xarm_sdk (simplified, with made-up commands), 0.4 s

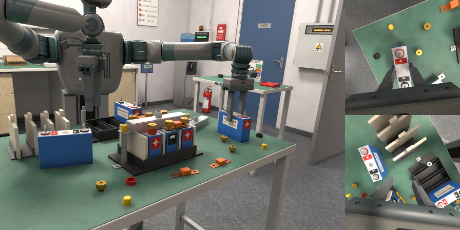R 524 -92 156, -1 0 -100, -85 53 1, 68. L 602 469 83, 0 0 -100, 2 -100 0, 46. Base. Camera 1440 -287 378, -85 46 -26, 47 88 5
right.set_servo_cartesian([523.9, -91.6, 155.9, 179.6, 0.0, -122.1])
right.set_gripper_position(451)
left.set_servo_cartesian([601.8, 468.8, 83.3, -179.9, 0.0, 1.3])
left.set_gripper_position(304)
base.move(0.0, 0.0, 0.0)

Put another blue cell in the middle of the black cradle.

right.set_servo_cartesian([603.6, -178.9, 155.7, 179.9, 0.2, -100.0])
left.set_servo_cartesian([601.7, 468.7, 83.4, -179.9, 0.1, 1.2])
left.set_gripper_position(185)
